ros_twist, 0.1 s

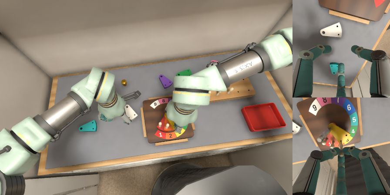R 412 22 143, 0 1 -100, -82 -57 0, 7, tips 0 -11 146, 11 6 145, -9 5 146. L 512 223 118, 0 0 -100, -84 -54 0, 55, tips 0 36 146, 31 -18 146, -31 -18 146. Base. Camera 284 151 683, 43 -9 -90, -30 -95 -5

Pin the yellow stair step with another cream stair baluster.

right_twist: {linear: {x: -0.003, y: -0.004, z: -0.020}, angular: {x: 0.08, y: 0.09, z: 0.01}}
right_gripper: {position: 0.000}
right_thumb: {thumb_x: 0.000, thumb_y: 0.000, thumb_z: 0.000}
right_index: {index_x: 0.000, index_y: 0.000, index_z: 0.000}
right_middle: {middle_x: 0.000, middle_y: 0.000, middle_z: 0.000}
left_twist: {linear: {x: 0.000, y: 0.000, z: 0.000}, angular: {x: 0.00, y: 0.00, z: 0.00}}
left_gripper: {position: 0.055}
left_thumb: {thumb_x: 0.000, thumb_y: 0.000, thumb_z: 0.000}
left_index: {index_x: 0.000, index_y: 0.000, index_z: 0.000}
left_middle: {middle_x: 0.000, middle_y: 0.000, middle_z: 0.000}
cmd_vel: {linear: {x: 0.000, y: 0.000}, angular: {z: 0.00}}
